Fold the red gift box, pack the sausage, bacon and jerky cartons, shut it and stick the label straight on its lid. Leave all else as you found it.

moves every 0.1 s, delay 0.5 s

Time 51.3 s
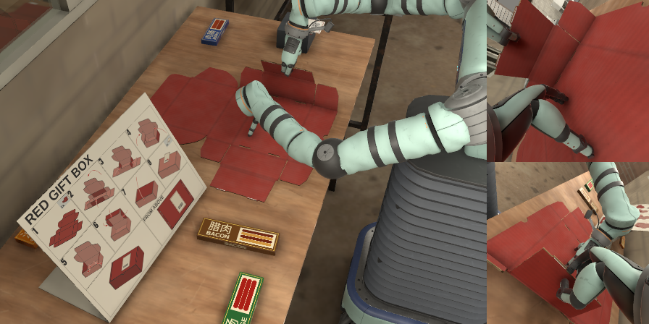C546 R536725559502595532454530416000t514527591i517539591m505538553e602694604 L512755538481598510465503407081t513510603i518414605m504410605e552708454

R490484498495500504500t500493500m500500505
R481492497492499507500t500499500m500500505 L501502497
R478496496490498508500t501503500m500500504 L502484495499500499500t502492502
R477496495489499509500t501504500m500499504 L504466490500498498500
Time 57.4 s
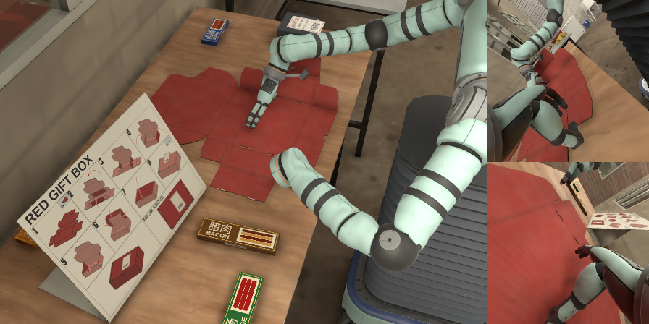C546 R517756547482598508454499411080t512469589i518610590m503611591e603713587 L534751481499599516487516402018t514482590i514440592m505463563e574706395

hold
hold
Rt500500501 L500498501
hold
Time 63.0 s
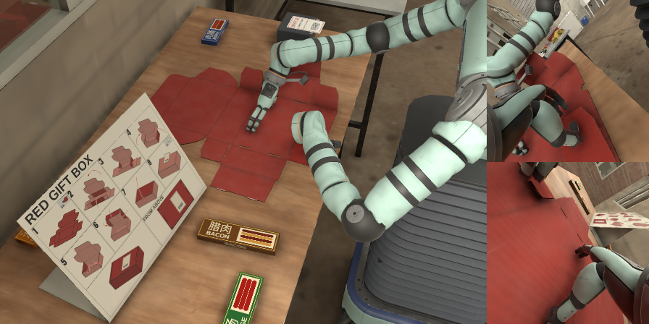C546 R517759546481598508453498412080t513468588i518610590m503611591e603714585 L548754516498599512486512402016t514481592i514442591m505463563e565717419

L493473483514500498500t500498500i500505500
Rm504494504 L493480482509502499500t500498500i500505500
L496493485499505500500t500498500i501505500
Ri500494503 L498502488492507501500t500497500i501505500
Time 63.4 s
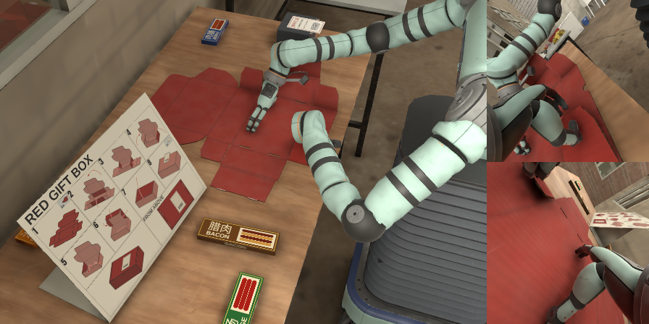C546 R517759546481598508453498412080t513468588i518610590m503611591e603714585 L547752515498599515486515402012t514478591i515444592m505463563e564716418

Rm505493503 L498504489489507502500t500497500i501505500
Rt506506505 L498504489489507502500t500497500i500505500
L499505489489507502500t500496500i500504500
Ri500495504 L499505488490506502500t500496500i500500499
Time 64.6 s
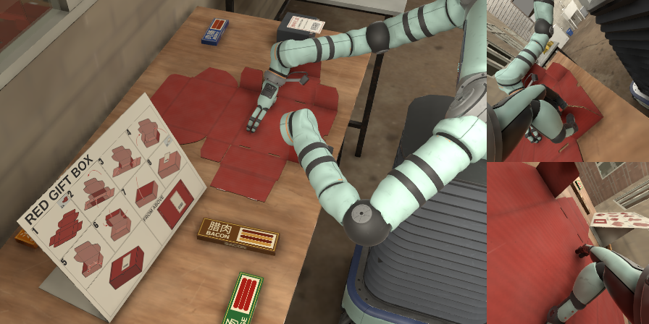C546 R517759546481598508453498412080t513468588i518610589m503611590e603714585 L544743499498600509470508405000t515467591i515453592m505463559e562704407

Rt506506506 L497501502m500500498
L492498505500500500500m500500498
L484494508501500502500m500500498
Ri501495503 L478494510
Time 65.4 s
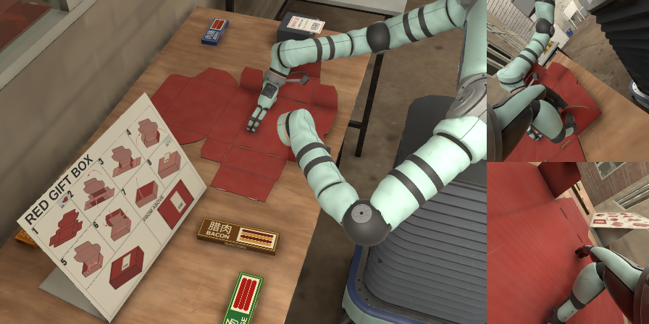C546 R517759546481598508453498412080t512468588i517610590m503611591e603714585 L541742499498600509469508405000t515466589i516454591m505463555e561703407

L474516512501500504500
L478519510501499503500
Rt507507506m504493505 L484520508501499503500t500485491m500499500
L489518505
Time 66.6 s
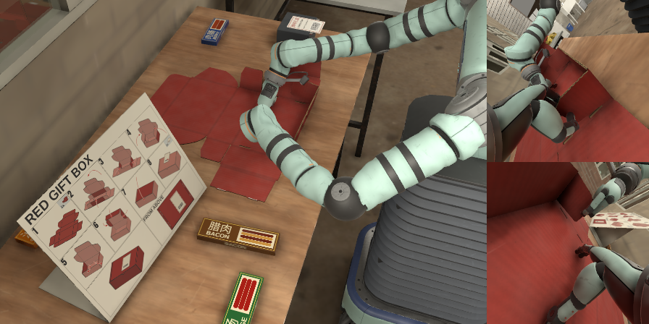C546 R517759546481598508453498411080t513468588i518610590m504611591e603714585 L518748509489599512468508406000t517466589i516454591m504461552e554706425

L505499496t500501500i500499500
Lt500502500i500498500
L492499500502499501500t500503500i500498500
L475492502504497502500t500503501i500497500m499500500
Ri501496503 L462492498506495505500t499509501i499491500m500501503
Rm502493504 L458498491509492507500t499510502i499490500m500502506
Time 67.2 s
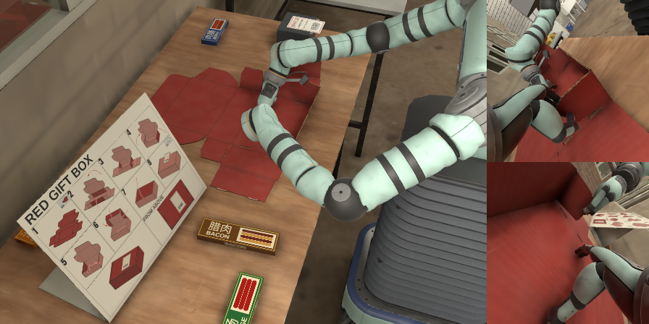C546 R517759546481598508454498411080t513468588i518610590m504611591e603714585 L519747509489599512469508405000t517466589i516454591m505461552e554706424

L457504485510491508500t498508501m501502506
Rt507507507 L457508485509491508500t498504500m500501506
L457513489507493506500m500500504
L456520493
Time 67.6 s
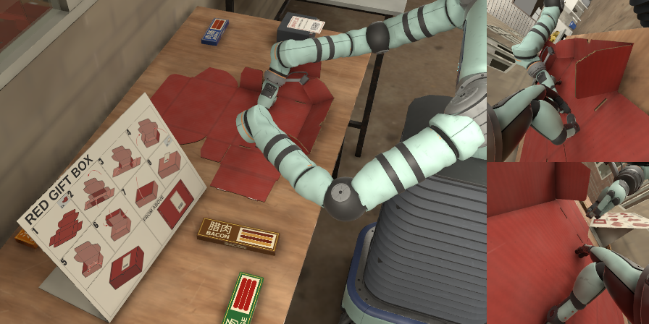C546 R517759546481598508454498411080t513468588i518610590m504611591e603714585 L512745508486598515471511405001t517470590i516451591m505462553e554706424

Rt507508506 L464520498t500501500
L483511501m500500501
Rt506508506m502493505 L496503500
hold
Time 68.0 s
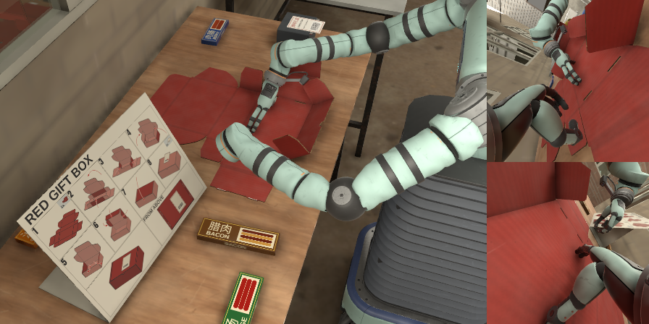C546 R517759546481598508454498411080t513468588i518610590m504611591e603714585 L493747503474593526481522404013t515479591i515442591m505464560e555708426

Rm501493505
hold
L499501501
L499502501
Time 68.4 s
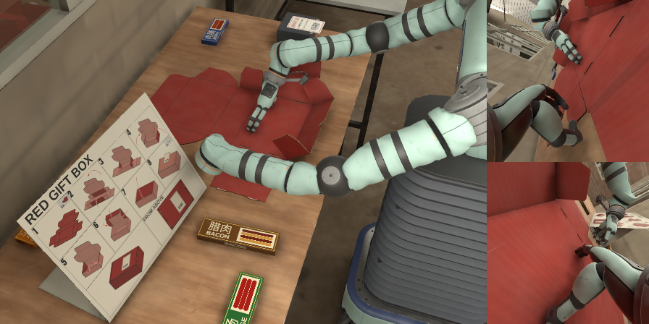C546 R517759546481598508454498411080t513468588i518610590m504611591e603714585 L481753502473592528482524404014t514479591i515442591m505464562e551706440

L499502501
hold
L499500501
Rt506508507
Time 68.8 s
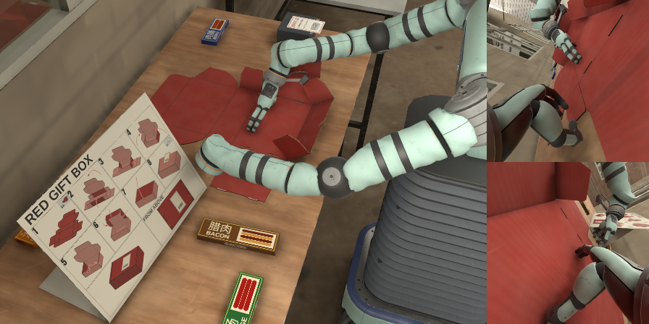C546 R517759546481598508454498411080t513468588i518610590m504611591e603714585 L481753502472592527482523404014t514479591i515442591m505464562e551706439

hold
Ri502496503 L500502500
L500506501
L500509503
L501509505
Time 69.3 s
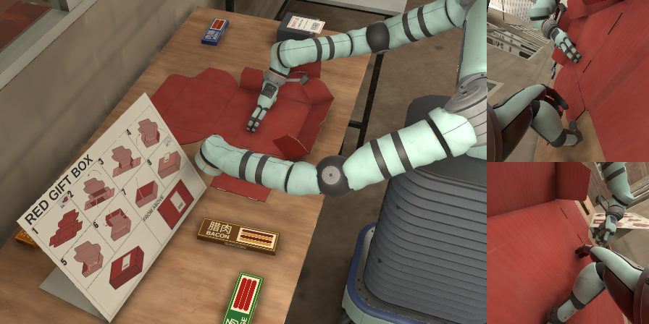C546 R517759546481598508454498411080t513468588i518610590m504611591e603714585 L481754502472592527482523404014t514479591i515442591m505464562e551706440

L503506507
L504504510
L503503510
L501502507
Ri502497503m501493504 L501500504501500500500
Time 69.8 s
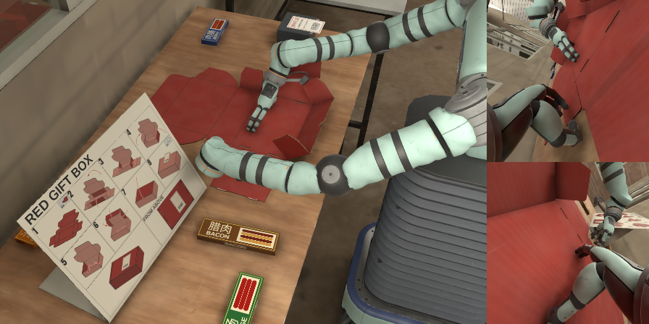C546 R517759546481598508454498411080t513468588i518610590m504611591e603714585 L481756503472592527482523404014t514479591i515442591m505464562e551707442

Rt507509507 L501497504502500500500t502500501
L501494504504501500500
L501490503506502499500
L501486504508502499500t502497498
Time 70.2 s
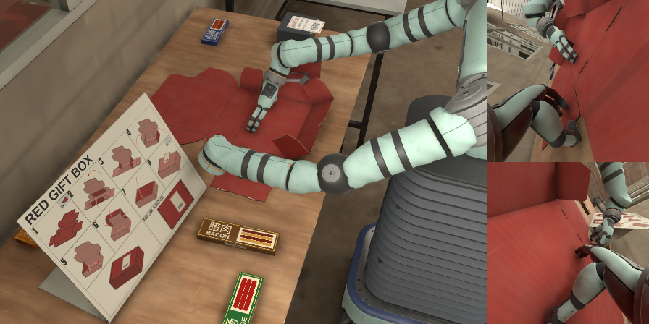C546 R517759546481598508454498411080t512468588i518610590m503611591e603714585 L482757506472592527483523404014t513479590i515442591m505464562e552707443

Ri502496502 L502483506509503499500t502496498
L504482509508504498500
L504481513504503498500t502495497
L506482517501502497500t502494497
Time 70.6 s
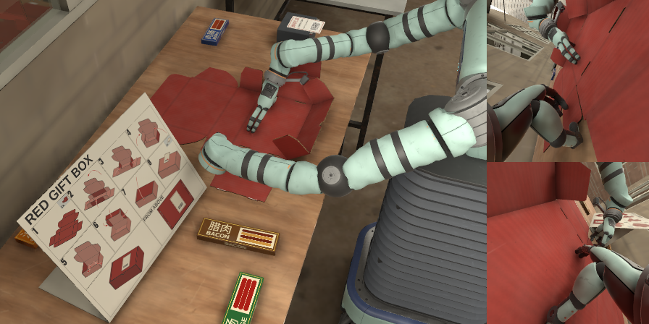C546 R517759546481598508454498411080t513468588i518610590m504611591e603714585 L482756506472591530482525405017t514482592i515442591m505464562e552708442

Rt506509507 L507485521500503497500
L507488523500503497500t503495499
L508491524500502497500t504497500
L509495525500502497500t504498501
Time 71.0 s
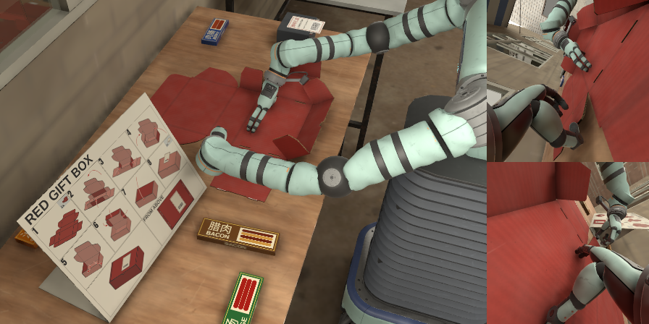C546 R517759546481598508454498411080t513468588i518610590m503610591e603714585 L483749507475588541479537409017t513483592i515442591m505464562e552707442

L509499525t504500502
Rm502493504 L509505526499500500500t503502504
L510510528498499501500t502504504
L510515527494498501500t500504503
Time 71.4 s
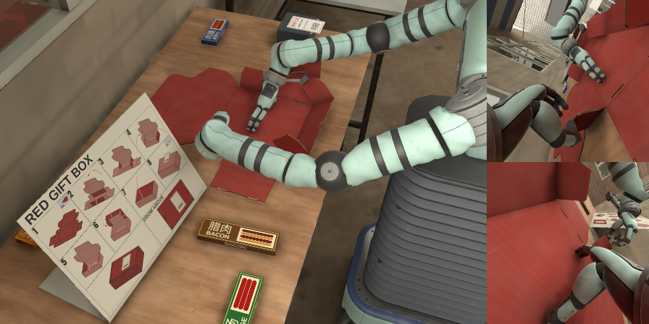C546 R517759546481598508454498411080t513468588i518610589m503611591e603714585 L486741515480588543476538410012t513478587i515442591m505464562e550705444

L509521525490497501500t499504502
L506525520488497502500t499503502
Rm501493505 L504528514487497502500t498502501
Ri501496503 L502521508490497501500
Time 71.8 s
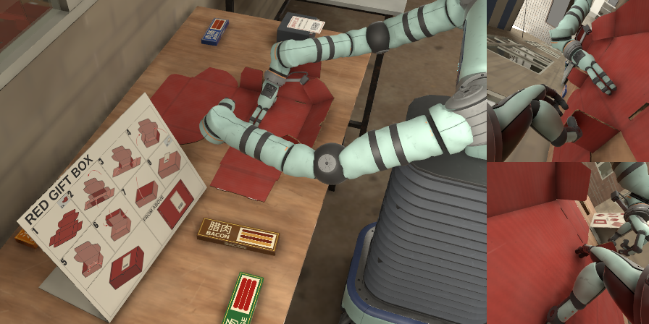C546 R517759546481598508454498411080t513468588i518610589m503611590e603714585 L490740525483589542476538411010t516476588i515442591m505464562e550705449

L500509503495498501500
L498490496t499500500
L496470489497500500500e490488481
L495460481t499499499e488483474
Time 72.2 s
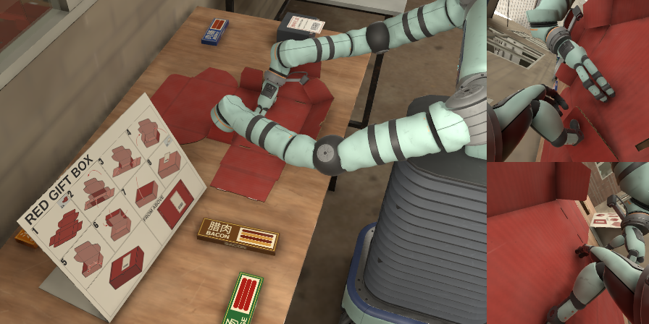C546 R517759546481598508454498411080t513468588i518610589m504611590e603714585 L494749535480593529478525406015t516480591i515442591m505464562e551706457

L495461474498500499500
L496470466499500497500t500499499
Ri501496504 L496482460500501496500
L496492455500502495500
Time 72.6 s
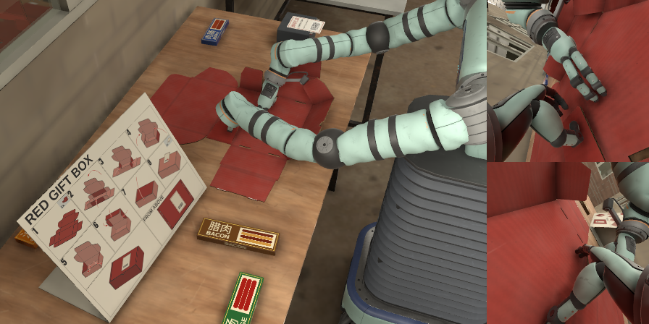C546 R517759546481598508454498411080t513468588i518610589m503611591e603714585 L494752536477595520481515403015t514481592i515442591m505464562e551705459

Rt506510507 L496499453500503495500
L498505452500503495500
L502510453501502496500
Ri502496503 L505514454501501497500
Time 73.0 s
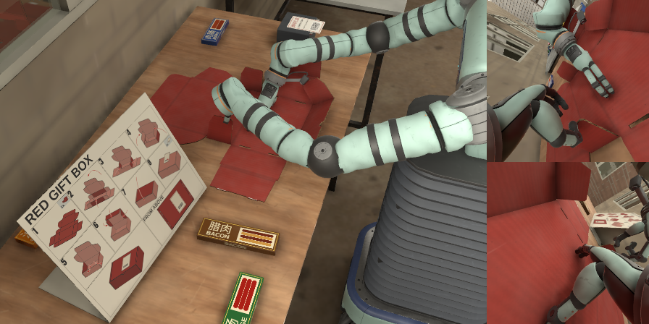C546 R517759546481598508454498411080t513468588i518610589m503611591e603714585 L493737525478596516481512402015t514480591i515442591m505464562e547699446

Rt506510508 L506516454501501497500
L507517455
Ri502496502 L507517456501500498500
L506523464502500498500
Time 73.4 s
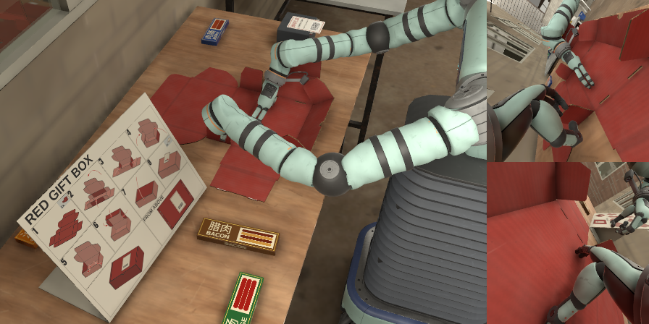C546 R517759546481598508454498411080t513468588i518610590m503611591e603714585 L492736505485597517479513403015t514480591i515442591m505464562e548699433

L503532477
Rt507510508 L501527489
L500512497499500499500
hold
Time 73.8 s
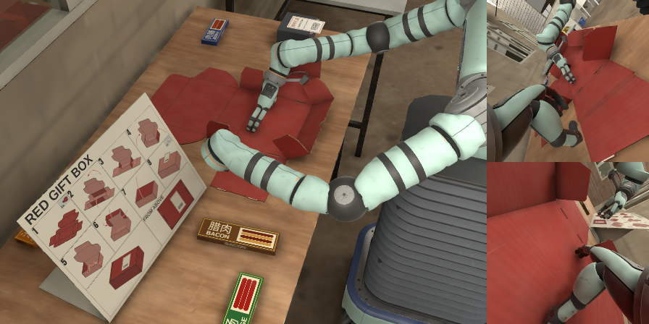C546 R517759546481598508454498411080t513468588i518610590m503611591e603714585 L494742484488597519478516404015t514480591i515442591m505464562e554702419

L500500501
hold
L499502501
Rm502493504 L499506502
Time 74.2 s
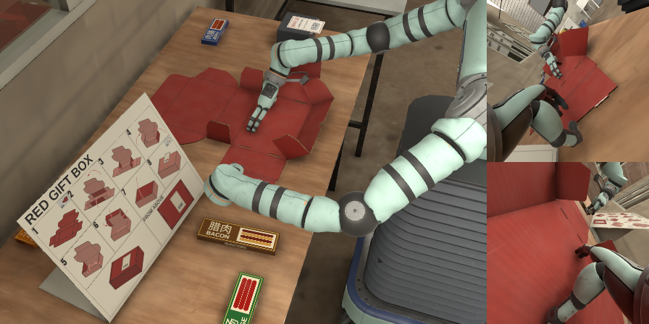C546 R517759546481598508454498411080t512468588i518610590m503611591e603714585 L496754473489597521478519404015t514480591i515442591m505464562e559707415

L500508503
L501508505
L503506509
L504503512
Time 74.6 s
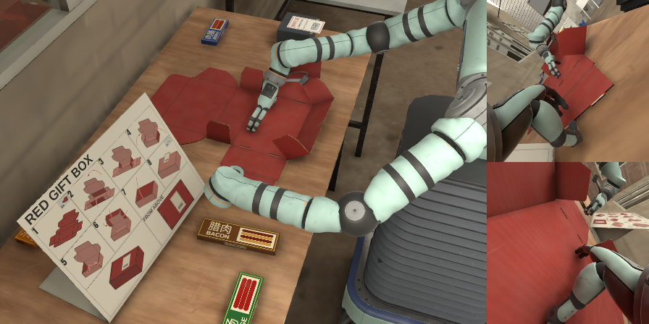C546 R517759546481598508454498411080t513468588i518610590m503611591e603714585 L496755473490597521478518404015t514480591i515442591m505464562e559707416

L504502511
L502502508
L501500506
L501497505502501499500t502498500
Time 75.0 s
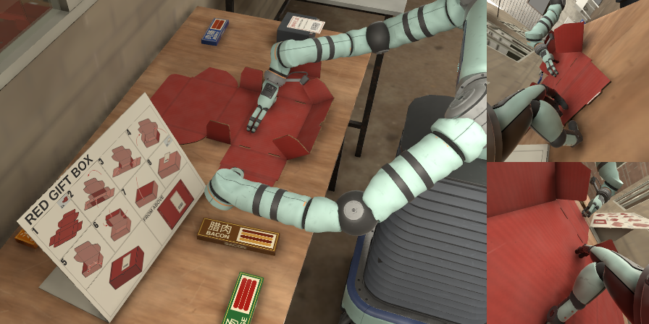C546 R517759546481598508454498411080t513468588i518610590m504611591e603714585 L496758474490597520478518404014t514480590i515442591m505464562e559708417

L501493505504501499500
Ri501497503 L501489505506500499500t502496499
L501486505508501499500t502494498
L502484507510502498500t502493497
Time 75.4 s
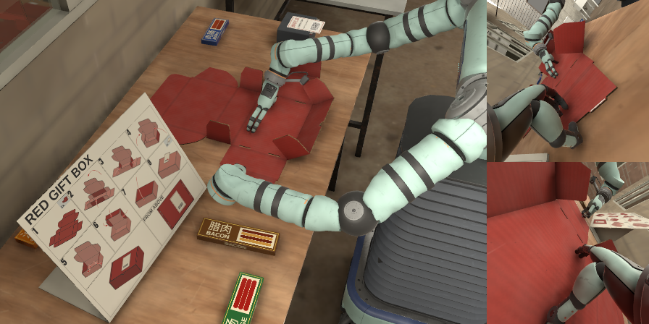C546 R517759546481598508454498411080t513468588i518610590m503610591e603714585 L498757477490597520478517404016t513481591i515442591m505464562e559709418

L503482510509501498500t502492496e500498498
Ri501496502 L505481514505500499500t502491496
Rt507511508 L506482518503500499500t502490496
L507484521t503490496
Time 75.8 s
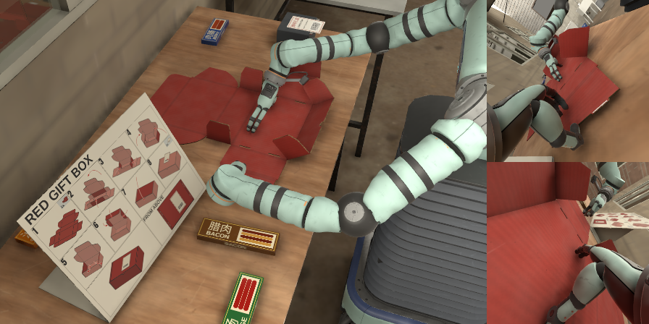C546 R517759546481598508454498411080t513468588i518610590m504610591e603714585 L498754477491596526478524405018t513484593i515442591m505464562e559709417

L508488524502501499500t503491497
Rm502494505 L508491525503501499500t503493499
L509494524
L509497524t502499502
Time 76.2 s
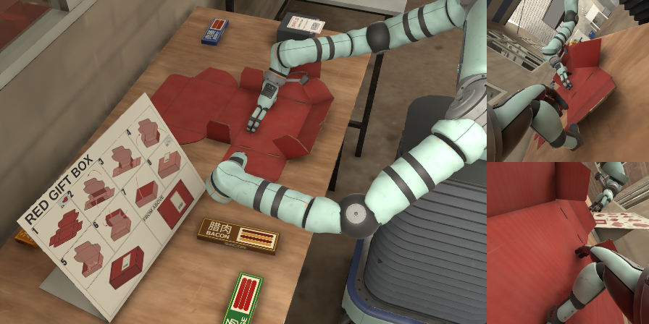C546 R517759546481598508454498411080t513468588i518610590m503610591e603714585 L499746480493593535477533408017t513483590i515442591m505464562e559707415

Ri501497503 L509501524t502502503
L509506524t501504504
L506506518t501506505
L502503509t500506505
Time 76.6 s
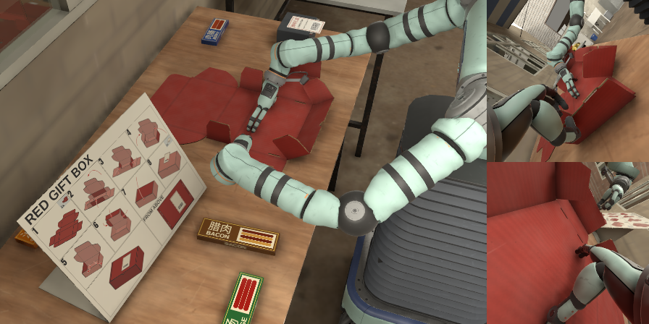C546 R517759546481598508454498411080t513468588i518610589m503611591e603714585 L503740489494592538476536410008t514473585i515442591m505464562e559707416

Lt499505503
hold
Lt499502501
hold
